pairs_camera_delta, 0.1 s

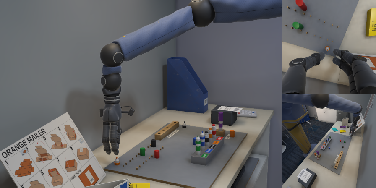R -104 207 1420, 3 99 17, -21 17 -96, 24, tips 0 -24 176, 15 22 178, -15 23 178. Base. Camera 603, -3 -97 -23

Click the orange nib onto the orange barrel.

position x=+0 y=+4 z=+2 rotation rx=+0.2 ry=-0.1 rz=+0.7 grip=-1 thumb thumb_x=+0 thumb_y=+0 thumb_z=+0 index index_x=+0 index_y=+0 index_z=+0 middle middle_x=+0 middle_y=+0 middle_z=-1 | base forward=+0 left=+0 turn_left=+0.0
